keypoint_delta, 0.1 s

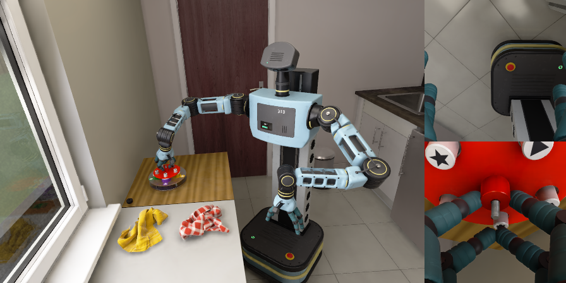R -306 690 1233, -22 91 34, -84 0 -54, 18, tips 18 -17 130, 19 18 131, -19 6 127, -19 -6 127. L 235 774 846, 0 100 0, -76 0 65, 112, tips 19 66 131, 19 -66 131, -19 -66 131, -19 66 131. Base. Camera 1493, -3 42 91, 100 8 0

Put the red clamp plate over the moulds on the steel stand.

R500496500503500503496501498t500497500i500503500m500503500r500497500 L500500500500500500500500500 B500500500
